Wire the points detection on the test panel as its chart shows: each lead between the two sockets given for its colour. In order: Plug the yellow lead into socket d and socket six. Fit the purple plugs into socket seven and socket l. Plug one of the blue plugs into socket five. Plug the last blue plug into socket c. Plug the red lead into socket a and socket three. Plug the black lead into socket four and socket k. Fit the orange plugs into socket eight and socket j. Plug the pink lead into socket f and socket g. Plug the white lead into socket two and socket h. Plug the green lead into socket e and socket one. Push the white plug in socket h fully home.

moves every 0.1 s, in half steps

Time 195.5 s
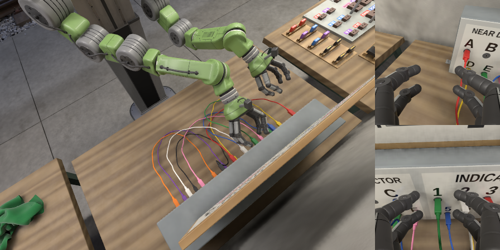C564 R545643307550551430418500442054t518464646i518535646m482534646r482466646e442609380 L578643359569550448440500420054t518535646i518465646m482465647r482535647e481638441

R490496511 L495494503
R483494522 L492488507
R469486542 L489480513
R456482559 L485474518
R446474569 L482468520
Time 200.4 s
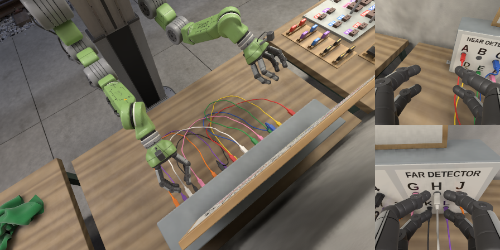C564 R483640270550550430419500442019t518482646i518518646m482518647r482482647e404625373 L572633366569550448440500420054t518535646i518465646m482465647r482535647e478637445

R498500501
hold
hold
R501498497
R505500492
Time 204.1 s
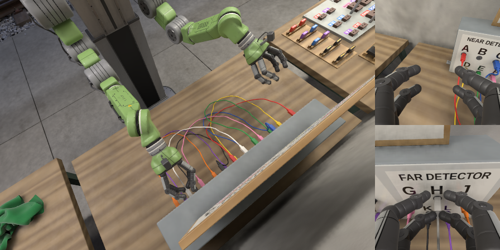C564 R487644265550551430419500442020t518482646i518518646m482509643r482491643e407623369 L573634365569550448440500420054t518535646i518465646m482465647r482535647e478636445

hold
hold
hold
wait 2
R495496503
hold
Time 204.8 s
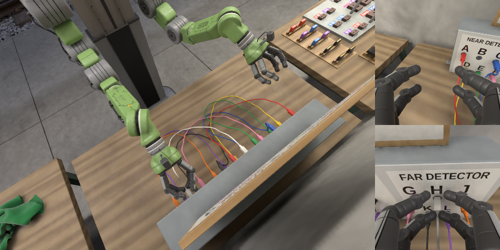C564 R486644266550550430419500442020t518482646i518518646m482508643r482490644e407623369 L573633366569550448440500420054t518535646i518465646m482465647r482535647e478636445

hold
Rt500498500i500502500m500508502r500493502
Rt500492500i500508500m500522503r500480503
Rt500487500i500513500m500531503r500470503
Rt500485500i500516500
Rm500512500r500488500
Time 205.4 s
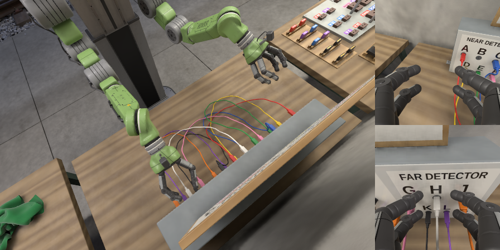C564 R486643266550550430419500442047t518468647i518531646m482535646r482464647e406623370 L572633366569550448440500420054t518535646i518465646m482465647r482535647e478636445

Rm500502500r500498500
R498500504
R493498511
R483494522
R469486542
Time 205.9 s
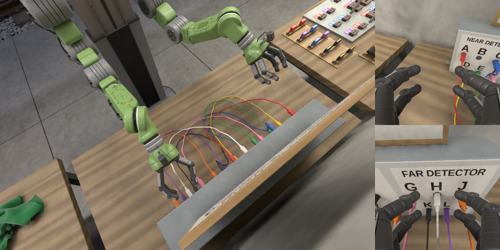C564 R484643269550550430419500442055t518465647i518535646m482536646r482464647e405624371 L573633366569550448440500420054t518535646i518465646m482465647r482535647e478636445

R457480558
R450474569
R448470573
R449468572
R455468561
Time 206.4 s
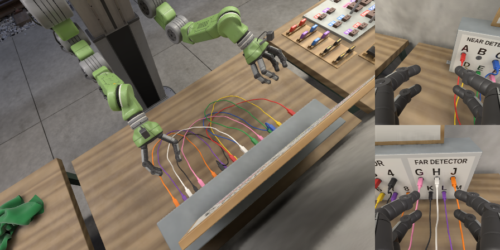C564 R472636286550550429419500442055t518465647i518535646m482536646r482464647e394628385 L572633366569550448440500420054t518535646i518465646m482465647r482535647e478636445

R466474545
R478482529
R488492514
R496498505
hold
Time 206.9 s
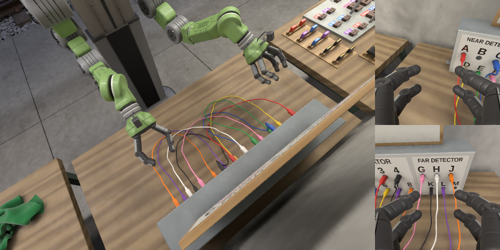C564 R468633291550550430419500442055t518465647i518535646m482536646r482464647e390628391 L572633366569550448440500420054t518535646i518465646m482465647r482535647e478636445

hold
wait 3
R498500501
hold
hold
hold
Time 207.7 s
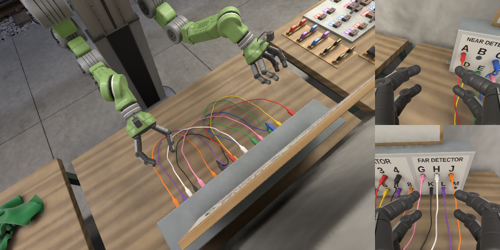C564 R468633291550550430419500442055t518465647i518535646m482536646r482464647e390628391 L572633366569550448440500420054t518535646i518465646m482465647r482535647e478636445

hold
hold
hold
hold
hold
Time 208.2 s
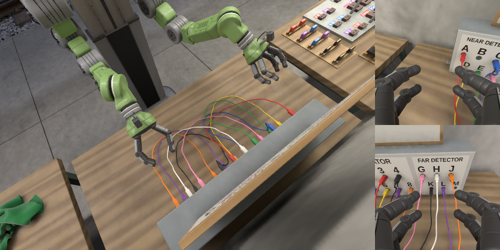C564 R468633291550550430419500442055t518465647i518535646m482536646r482464647e390628391 L572633366569550448440500420054t518535646i518465646m482465647r482535647e478636445

done
